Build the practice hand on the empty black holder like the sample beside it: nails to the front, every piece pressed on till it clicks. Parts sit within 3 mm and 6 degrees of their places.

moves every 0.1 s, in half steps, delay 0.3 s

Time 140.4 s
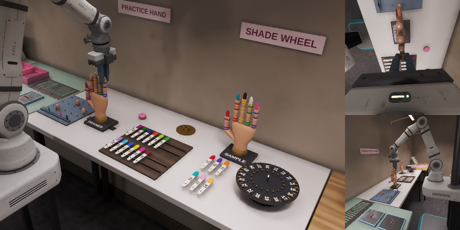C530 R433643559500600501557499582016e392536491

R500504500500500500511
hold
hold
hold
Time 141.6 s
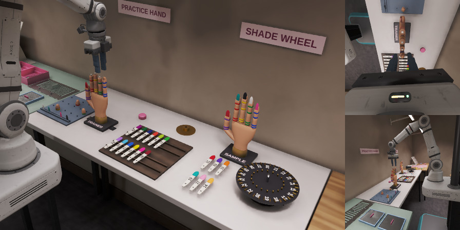C530 R426630564506600498537500593027e387535488

R423562556501424480500
R440588546504434484500
R460610532504454491500
R482622514503478497500
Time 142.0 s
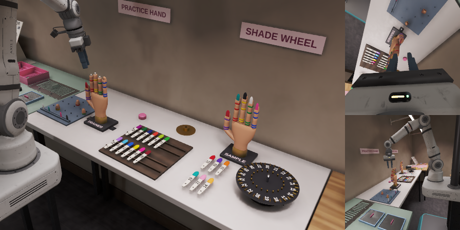C530 R408637578522597504479501598027e381536494

R498628501
R502628499
R500618500
R499600498
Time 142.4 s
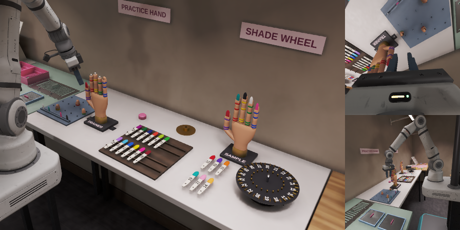C530 R403663582525596511459501591027e381542509

R499566498
R500530498
hold
hold
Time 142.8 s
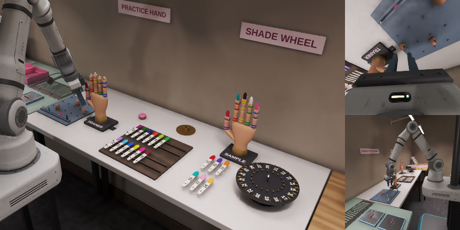C530 R403684582525596511459500591027e383550523

hold
hold
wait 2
R500522502500502500500
R499544504500504500500
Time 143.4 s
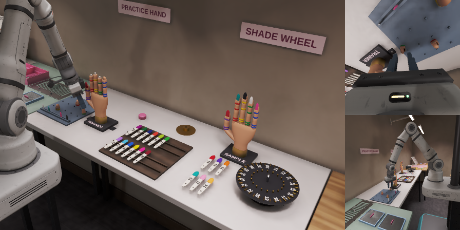C530 R403685581525596511459500591027e383551523

R501542502
R500522500500500500473
R500506500
R500502500
